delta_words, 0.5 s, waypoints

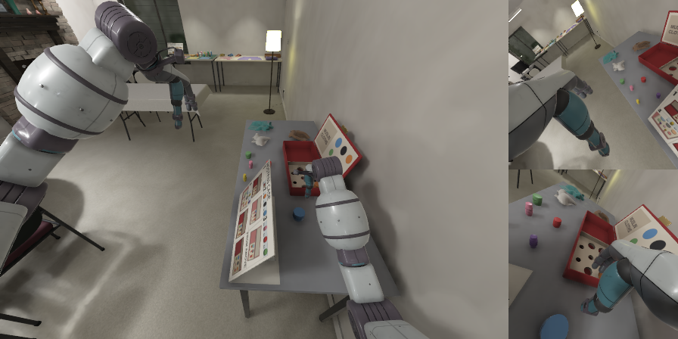R 261 612 567, 1 100 1, 23 -2 97, 84, tips 21 6 153, 30 110 155, 5 110 154. L -236 245 566, 0 100 0, -5 0 -100, 119, tips 21 13 152, 30 -130 154, 6 -130 154. Base. Head 3 41. Camera 741, 0 66 75, 100 0 0

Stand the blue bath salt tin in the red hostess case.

R left 38 down 17 near 76 tipnear 1 ccw 5 close 1t500500500i500500500m500500500 L right 0 tipaway 0
